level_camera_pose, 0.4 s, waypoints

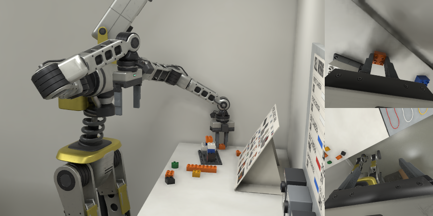R -106 317 1458, 0 100 0, -41 0 -91, 110. L 299 664 2216, -1 100 1, 98 0 22, 31. Base. Camera 687, 0 21 98, 100 -1 0
R474579615500600500459500409110 L575666804499600501598500522031 B500500500

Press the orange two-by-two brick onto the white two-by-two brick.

L574652801500600501598500520020
